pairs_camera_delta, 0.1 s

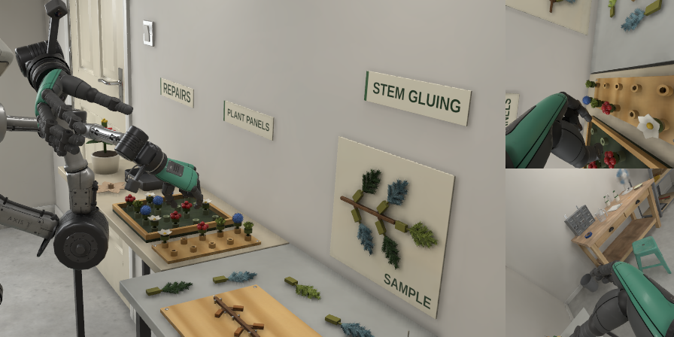R -216 -70 886, 87 45 -19, -37 35 -86, 96, tips 15 -12 123, 21 106 124, 4 106 125, -13 107 122, -28 104 102. L -165 88 1515, 2 65 76, -100 -5 7, 25, tips 15 -19 124, 15 -74 125, 6 -43 74, -10 -40 66, -21 -40 59. Base. Camera 1414, 3 -96 -28

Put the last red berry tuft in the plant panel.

R: position x=-1 y=+0 z=+0 rotation rx=+0.0 ry=+0.0 rz=-0.1 | L: position x=+34 y=+17 z=-7 rotation rx=+2.8 ry=-6.6 rz=-2.0 thumb thumb_x=+0 thumb_y=+0 thumb_z=+0 index index_x=+0 index_y=+0 index_z=+0 middle middle_x=+0 middle_y=+0 middle_z=+0 little little_x=+0 little_y=+0 little_z=+0 | base forward=+0 left=+0 turn_left=+0.0
